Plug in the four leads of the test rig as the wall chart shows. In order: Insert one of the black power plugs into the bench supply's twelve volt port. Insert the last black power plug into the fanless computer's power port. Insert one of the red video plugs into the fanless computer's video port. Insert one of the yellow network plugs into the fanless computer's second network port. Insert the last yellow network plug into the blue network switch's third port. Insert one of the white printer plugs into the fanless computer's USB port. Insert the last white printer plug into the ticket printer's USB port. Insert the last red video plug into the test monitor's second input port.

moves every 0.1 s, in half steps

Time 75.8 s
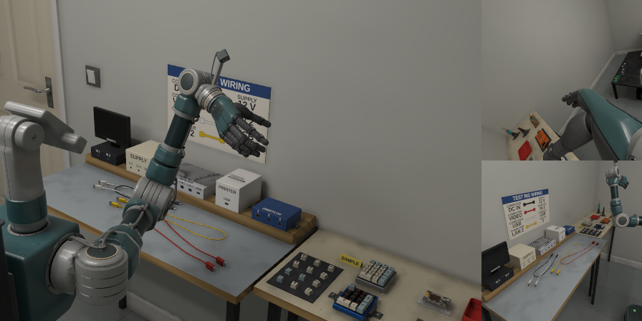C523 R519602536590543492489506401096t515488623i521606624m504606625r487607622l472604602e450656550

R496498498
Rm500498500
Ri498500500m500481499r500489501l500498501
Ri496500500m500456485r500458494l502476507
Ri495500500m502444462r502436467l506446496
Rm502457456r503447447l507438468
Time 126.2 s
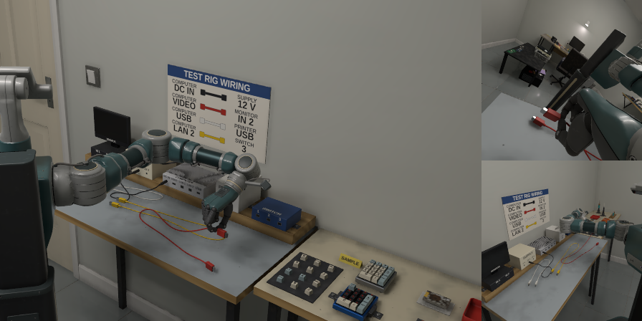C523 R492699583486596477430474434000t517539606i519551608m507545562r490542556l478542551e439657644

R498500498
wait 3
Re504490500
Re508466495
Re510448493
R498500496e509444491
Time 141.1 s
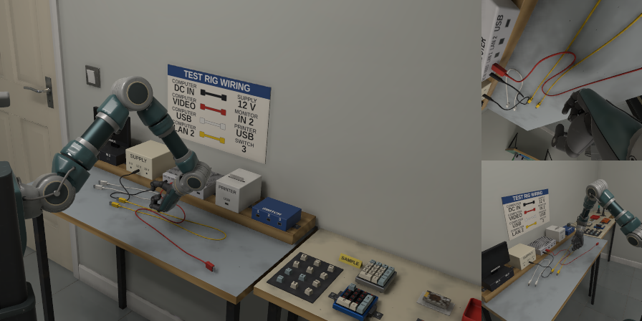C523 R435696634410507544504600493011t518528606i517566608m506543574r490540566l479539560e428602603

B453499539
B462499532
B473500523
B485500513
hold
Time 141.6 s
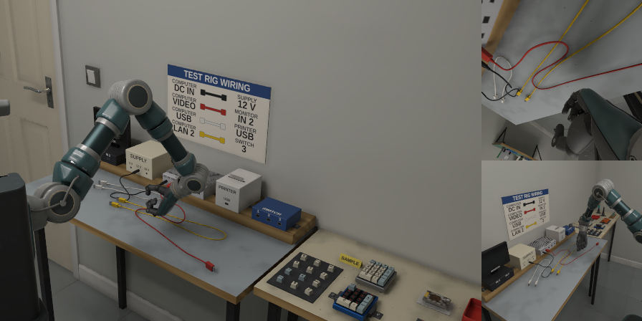C523 R433696627407507536505600493011t518528606i517566608m506543574r490540566l479539560e428602594

hold
hold
hold
hold
hold
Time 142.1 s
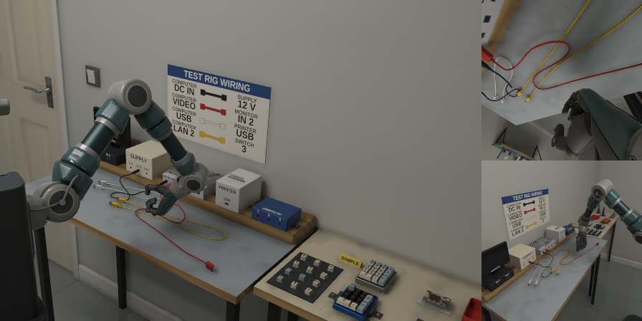C523 R432696628407507536505600493011t518528606i517566608m506543574r490540566l479539560e428602595

hold
hold
hold
R498500496500500498500
R496506494496496494500
R493512490491492487500e490496503
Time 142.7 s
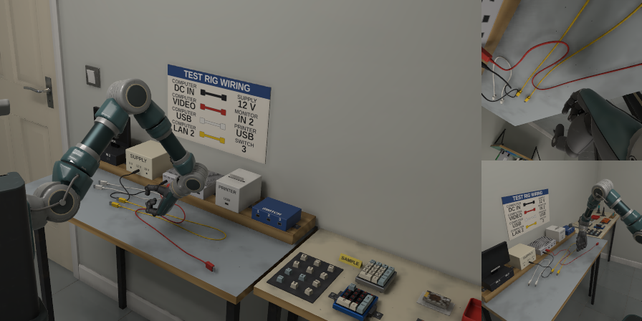C523 R432697627407509535507599492011t518528606i517566608m506543574r490540566l479539560e428602595

R493520488489490479500e484490501
R493524484486486471500e474486502
R495530480483482461500e464484504
R501530480483476453500e454482505
R509530481484472447500e448482506
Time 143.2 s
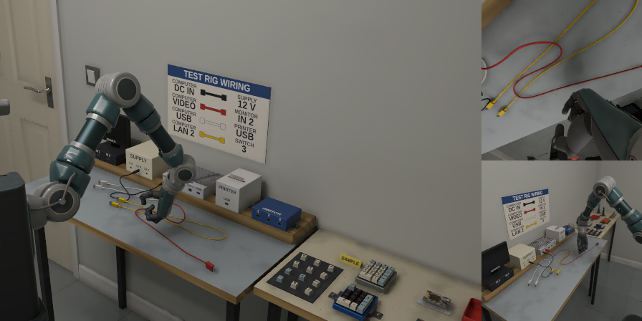C523 R432705623410541518538591482011t518528606i517566608m506543574r490540566l479539560e419597595

R517526487490468441500e440482506
R522518496496464436500e434482505
R525508510499460432500e428484505
R524498526507456431500e424486503
R517488543514450435500e422490501
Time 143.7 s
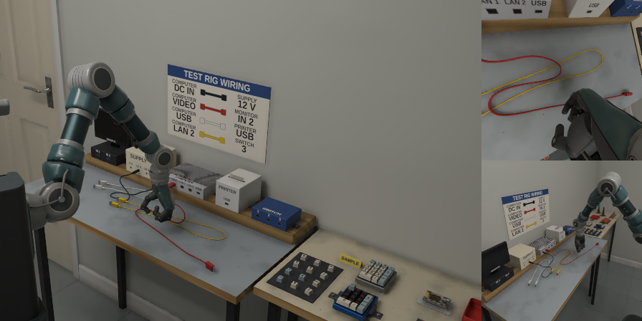C523 R439711623447584491585553502011t518528606i517566608m506543574r490540566l479539560e401592595

R504480558520446440500e422494499
R485476571526442446500e424498497
R463474577529440456500e426500497
R441474576528440464500
R427476569526440472500e435506494
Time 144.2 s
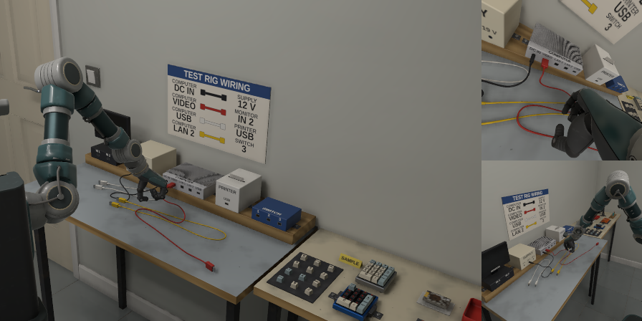C523 R436706640491600496586510551011t518528606i517566608m506543574r490540566l479539560e380591594

R414482560525444482500e445506492
R409488546521448490500e453508493
R416492534518454495500e462508495
R425494521514462497500
R441498512510472499500
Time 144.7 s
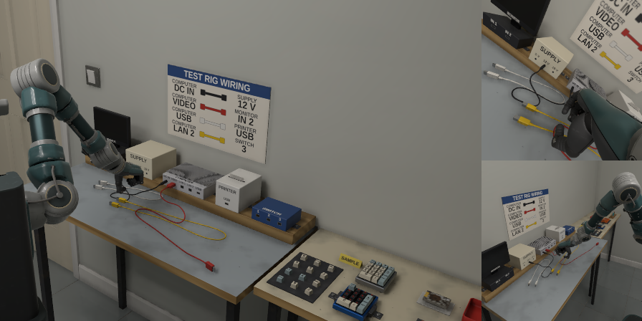C523 R412703655502599514550486586011t518528606i517566608m506543574r490540566l479539560e366593591

R460500505506482502500
R482498501502492502500
hold
hold
hold
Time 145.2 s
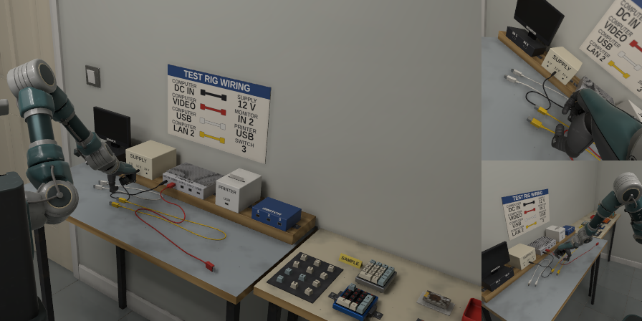C523 R407703656500599517543485589011t518528606i517566608m506543574r490540566l479539560e365593591

R500512498t500501500i500498499
R498530502t500505499i501495498m500500498r500500498l500501498
R498552506t500502500i500498499m500501500r501500500l500500499
R499568508t500500501i500501501m500500501r500500501
R497570508t500498501m500500501r500500501l500500501
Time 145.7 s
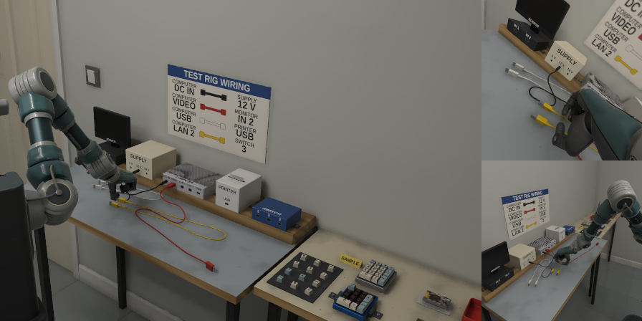C523 R406713658500599517543485589008t518531606i518563607m506544574r491540566l479539559e362602599

R496560506502500500500i500501501
R496544504
R496532502e500532522
R496520500e505520516
R500512498e503514510
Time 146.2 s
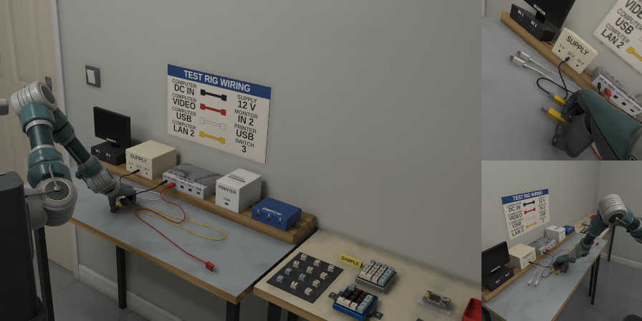C523 R405725660500598517543484589009t518530606i518565608m506543574r490540566l479539560e359613606

R500508498e501512508
Re500510506
hold
hold
R500502500t500504502i500495500
R500500500t500504501
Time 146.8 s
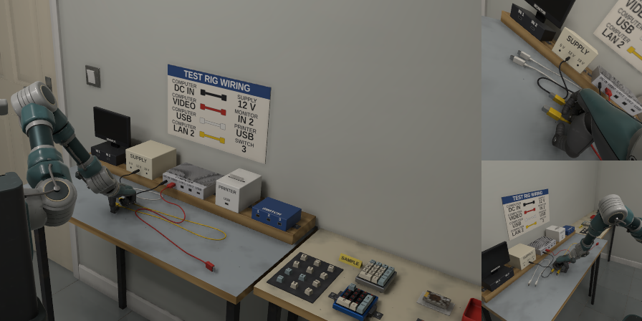C523 R405725659500599517543485589009t517530605i518564608m506543574r490540566l479539560e360613606

R500498500t500504501i500495500
Ri500495500
Ri501495500
Rt500502501i501495500
Rt500502500i501495499
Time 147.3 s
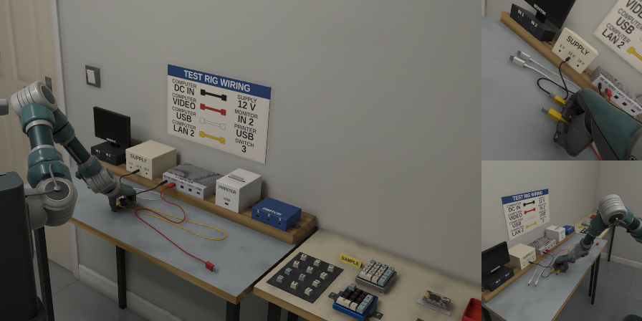C523 R405725660500599517543484589000t517535606i519556608m506543574r490540566l479539560e359613606

Rt500503500i500495499
Rt501504498i501495497
Rt502517489i503484488m500500498r500500498l500500498
R500496498t504527479i506475478m500500497r500500497l501500497
R500490498t505529476i507473475m500500497
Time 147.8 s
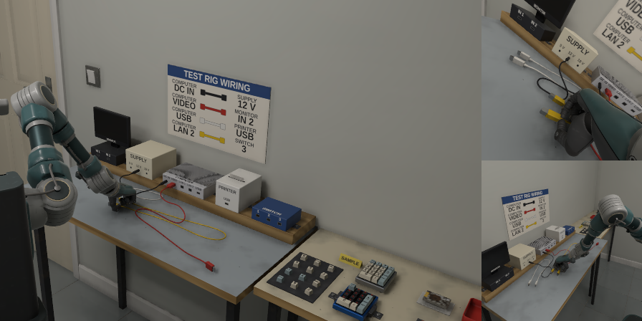C523 R405725660500599517543484589000t517538605i520552607m506543572r490540564l479539558e359613606

R500476498i506474476m500500497r500500497l501501497
R500462498t505528478m500500497r500500497
R500442498m500500497l500500498
R500426496t506528477i507473476m500500497r500500497l500500498
R500420496e531430452
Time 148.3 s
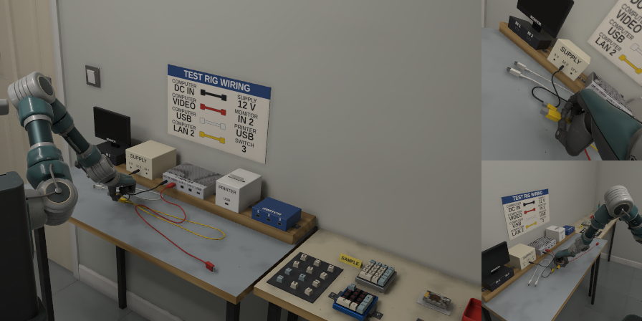C523 R405713660500598517543484589000t517540605i519552607m506543568r490540560l479540555e361603599

R500424498i507472475m500500497r500501497l500501498e533436452
R498442498e523456462
R498462498500498500500t505525480i506474478m500500497l500501498e514474475
R500482498t505523483i506476481m500501498r499501499
Rt504521485i505478483m500501499r499502499
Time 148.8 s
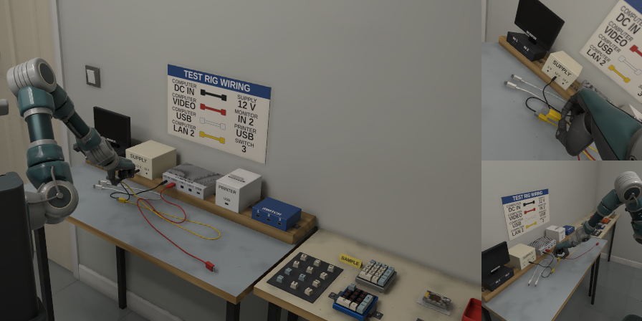C523 R405700660500598517542484589000t517540605i519553608m506543564r490541558l478541552e366592589

Rt504519487i505480485m500501501r500501500
Rt504517489i504482487m500500502l500500501
Rt503514492i503484490m500500502r500500502l501499502
Rt503511494i503487492m500500502e482512505
Rt502509496i502490494m500500503r500499502l501499502e460522507
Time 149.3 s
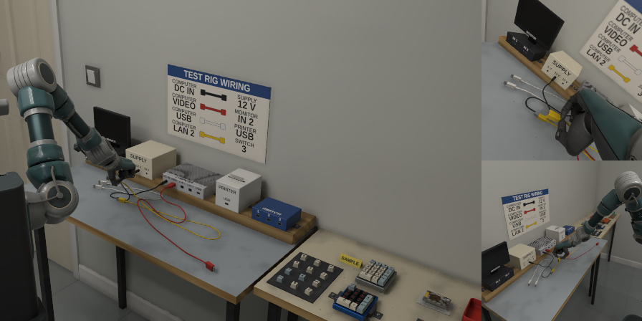C523 R406700660500598517542484589000t516538606i519552609m506544566r490542559l479540553e365592590

R498498498t502508496i502491494r500499502l500500502e450530507
Rt502509495i502490493e448534508
Rm500500502e446540508
Rt503511494i503489492r500500501e442548508
R500498498e438556508
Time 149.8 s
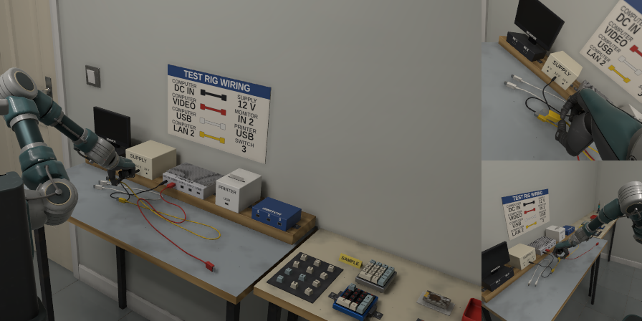C523 R405700660500599517542484589000t516538606i520552609m507544569r490541561l478540555e350602591

Re438564508
R502498498t503512493i503487491e438574508
R502498498502502500500e440586508
Rt503514492i503486490m500500499e450578505
hold
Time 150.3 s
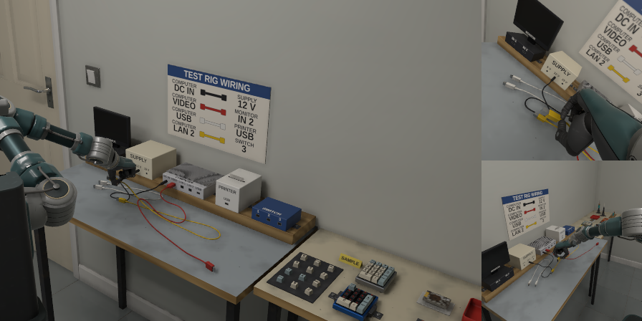C523 R405700660500598517542484589000t516538606i519552609m507544569r490541561l478540555e334621592

R500498496500500500500
Rt503515491i503485489r500500499
hold
Rt503516490i503484488m500500499
R502498498498504502500
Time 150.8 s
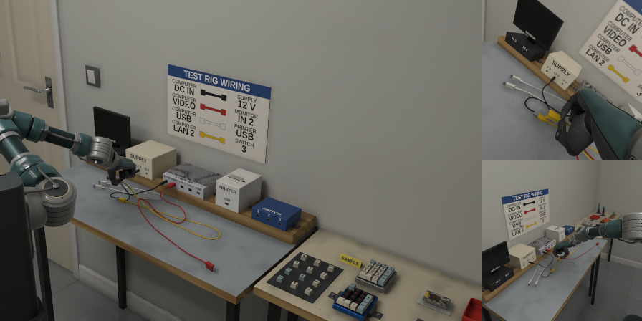C523 R405700660500599517542484589000t516538606i519552609m507544568r490541561l478540555e334622592

R506498496494508502500t504517489i504483487l500500499
R511500491486516507500e546438503
R517500489481524511500t504519488i504482486r500501499e590392500
R519498487477528516500e624376497
R517496491479526515500e600418501
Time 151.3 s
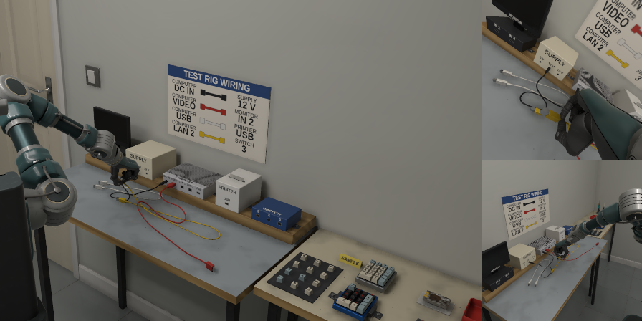C523 R409700658494600504558500582000t516538606i519552609m507544567r490542560l478540554e350603592

R518494493483524515500t504520487i504481485m500500499e541480511
R521500489481530517500i505481484e500524524
R525500484475536522500t505521486i505480483r500500499l501500499e493544537
R533500480474540526500e505542542
R535500478476542530500t505522485i505479482m500500499e525534544
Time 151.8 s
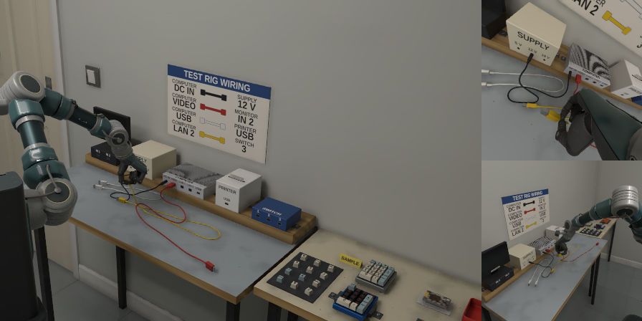C523 R414700655474596489576527559000t516538606i519552609m507544567r490542559l479540554e355605597

R535502480480542531500e543522541
R533502480482542533500t505523484i505478481e557514538
R531500478484540533500e564508534
R531500478488540535500t505524483i505478480l500501499e566508531
R531502478493540537500e568510529
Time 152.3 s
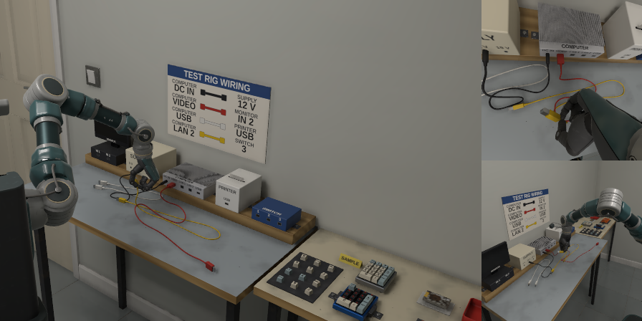C523 R421700650446583490579555526000t516538606i519552609m507544566r490542559l479540553e369608606

R531504478495540536500t506525482i506477479m500500499r499500499e576506525
R530504476497540536500e581500516
R530502476499540538500t506526481i506476478e585496508
R528504474501540538500e586496504
R526504474504540536500t506526480i506475477r500501499e586494498
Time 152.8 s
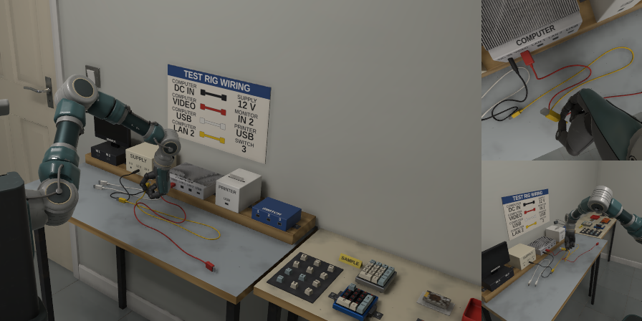C523 R428700646421560512560580496000t516539606i519552609m507544565r490542558l478541552e390607610

R526506474506540536500
R526508476510540535500t507527479i507474476m500501499
R529516482512540533500
R533524490514538531500t507528477i507474474l500500499
R532530498512532525500
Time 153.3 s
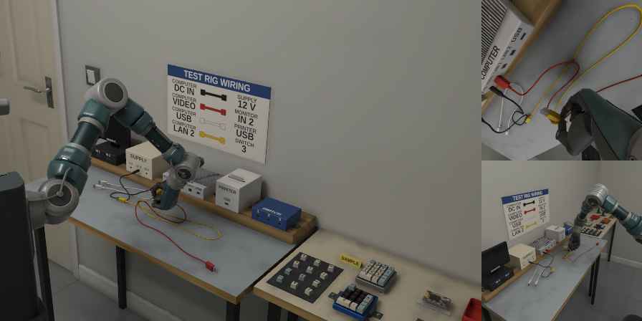C523 R436702642417530547528595487000t516539606i519552609m507545564r490543557l478541552e412608607

R528530506509522517500
R521524511507514512500t507529476i508473473r500500499
R515516511504508506500
R508508505502504502500t507529474i508472471m500500499
R504502502502502500500
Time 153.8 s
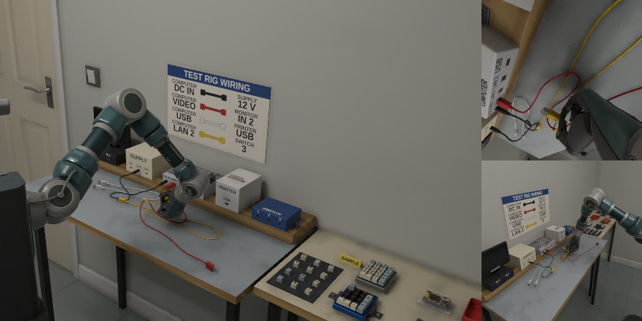C523 R443708645422516561513599491000t516540606i519553609m507545564r490542557l478541551e422613607

hold
hold
R500498498
R508500503494494504500
R517500511489488509500
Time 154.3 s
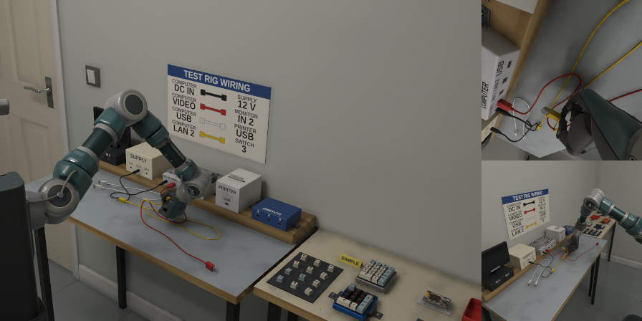C523 R444708646421516559511599489000t516540606i519553608m507545563r490542557l478541551e423614607

R528502522483480511500
R532502528481478513500e544554505
R526502522487484509500
R515500513494492504500
R504496504
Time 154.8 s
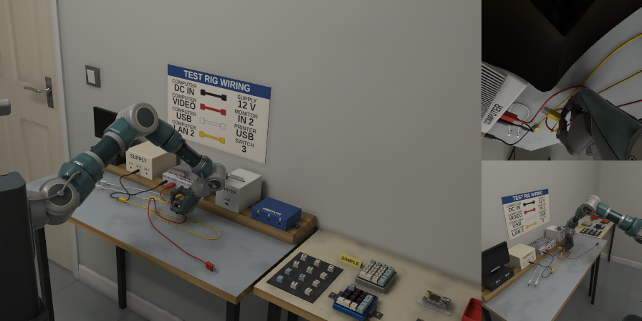C523 R450709651412516546506597478000t516540606i519553608m507545563r490542557l478541551e430624608

R500498500500500500500
R500498498
hold
R502498502
R518498525
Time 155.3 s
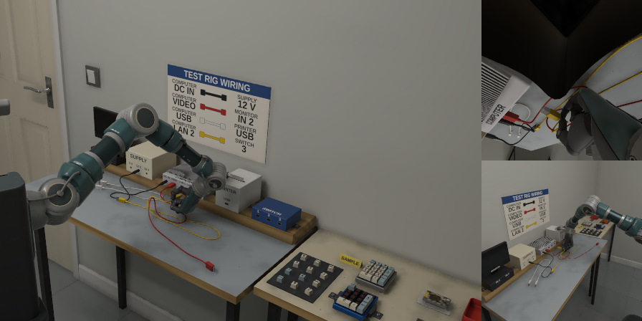C523 R450709652412516546506597478000t516540606i519553608m507545563r490542557l478541551e431624608

R533500546500500498500
R533500542
R522498525
R511496511
R504498506
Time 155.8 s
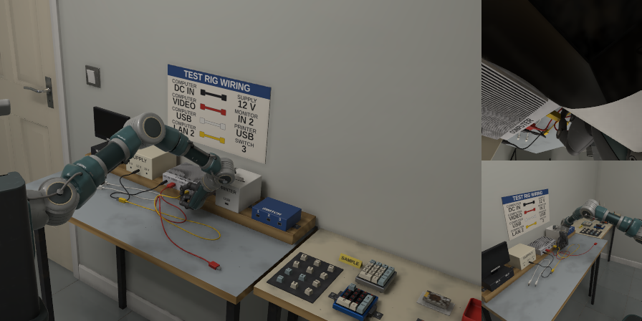C523 R457709661413517546507597478000t516540606i519553608m507545563r490542557l478541551e435631608

R502498506
R502498504
R505498508
R509500511502498500500
hold
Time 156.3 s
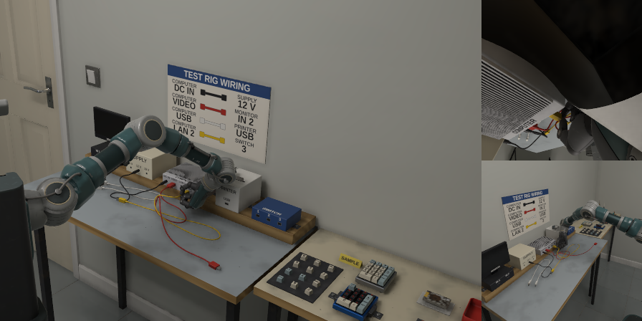C523 R457709662412516545507597478000t515541605i519555609m507545563r490542557l478541551e436633608

hold
hold
R507498508
hold
hold
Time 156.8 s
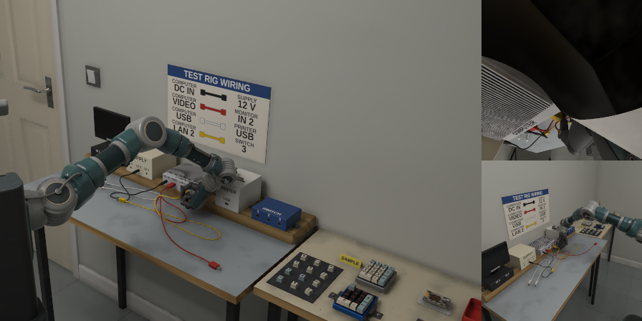C523 R457709662412516545506597477000t513542605i519555609m507545563r490542557l478541551e437634608

R505496508
R500496506
R494496498502500498500e502492498
R489494491500500500500
R485490481494496504500
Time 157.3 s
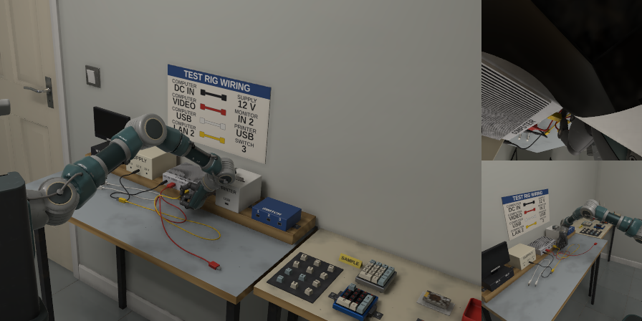C523 R456709661412516545506597477000t514542605i519555608m507545563r490542557l478541551e436632608

R482490471490494505500
R478494465
R480496471
hold
R498498494
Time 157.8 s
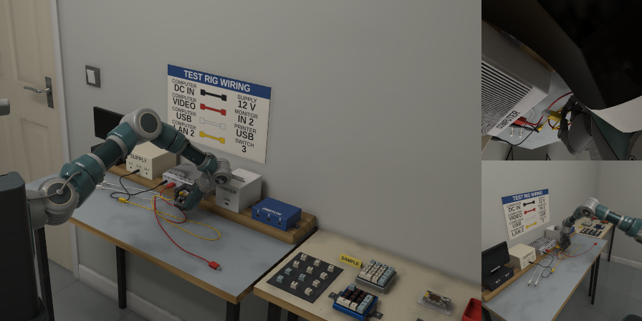C523 R452708656411516543505596473000t514542605i519555608m507545563r490542557l478541551e433628609

hold
hold
R507500508490502501500
R513500519482502501500
R516500523486502501500
R513500519
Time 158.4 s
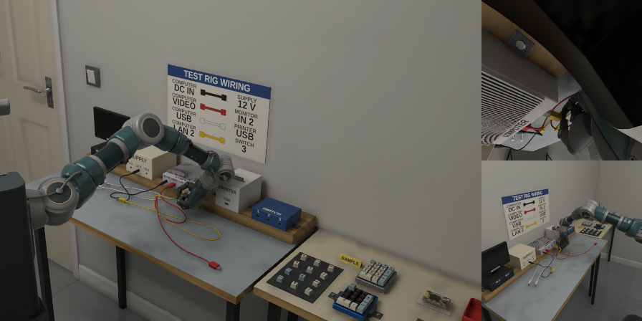C523 R455709659411519542504594465000t514542605i519555608m507545563r490542557l478541551e435633609

R509498511
R506496506
R504498504
R502498504
R502498506
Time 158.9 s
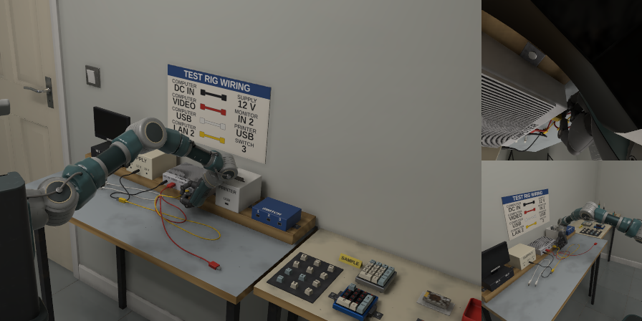C523 R457709662412520542504594465000t514542605i519555608m507545563r490542557l478541551e436635609

R505498508500498500500
R506498506
R504498506
hold
hold
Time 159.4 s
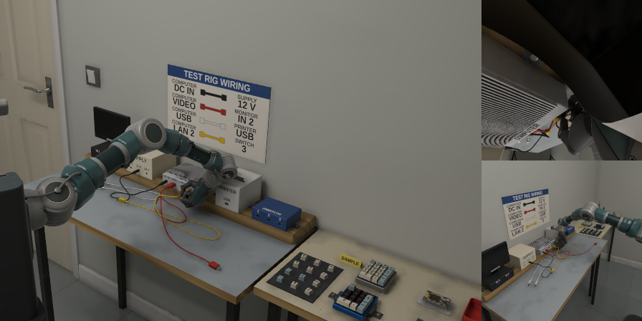C523 R457709663413520545504594466000t514542605i519555608m507545563r490542557l478541551e437636609

R507498510498492502500
R511498517
R513498521
R514498523496486504500
R514498523494482504500
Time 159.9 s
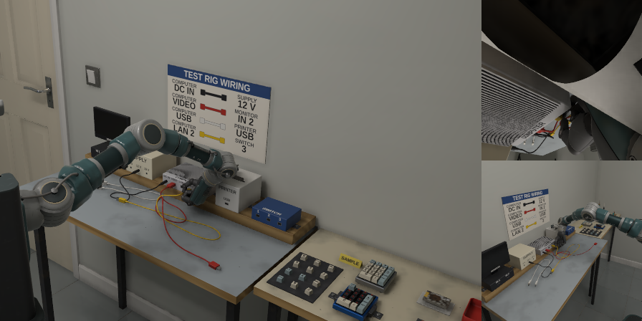C523 R459708665415522549506595468000t513543605i519556608m507545563r490542557l478541551e438637608

hold
R504508506498500502500t510523476i509464469r500501499 B500500500
hold
hold
hold
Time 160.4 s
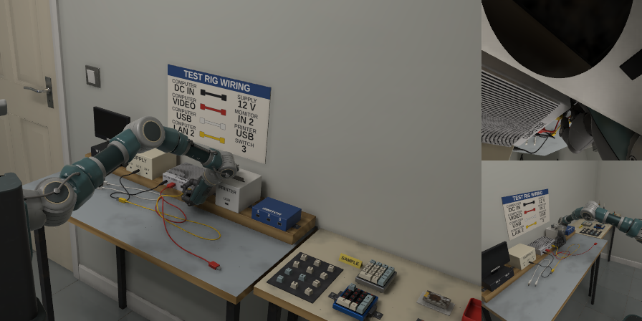C523 R459708666416522550505595468000t513545605i518559609m507545563r490543556l478541551e436635609

hold
hold
R506502504
R504502504
R502502502
R502500500
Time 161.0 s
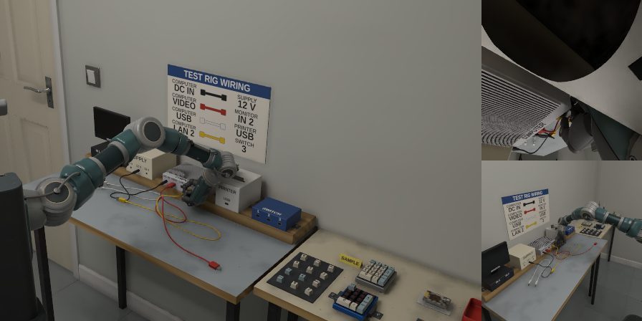C523 R459708666416522550506594468000t513545605i518558608m507545563r490543556l478541551e436635609

R500500500
R500500498
hold
R500500498
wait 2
Rt509523477i507469476
R502500500t508516487i506475483m500499503r500499502l500500501
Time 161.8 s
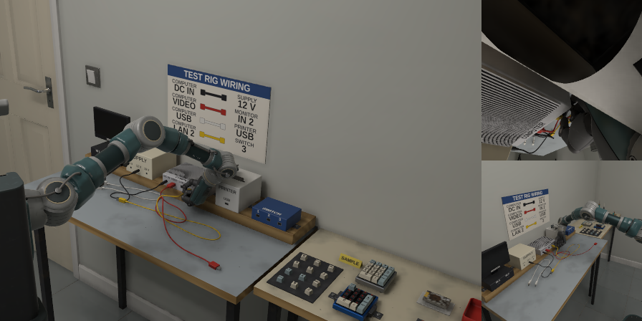C523 R459708665416522549506595468000t513545605i518558608m507545563r490543556l478541551e435634609

Rt505498497i501493495m500498507r500498505l501498506
Rt504485501i499506499m499499507r500496507l501498507
Rt504484501i499510499m499500505r500498507
Rt504484503i499511500m500500503l500500504
R506496496t502492502i499505501m500500502r500501503l500500502
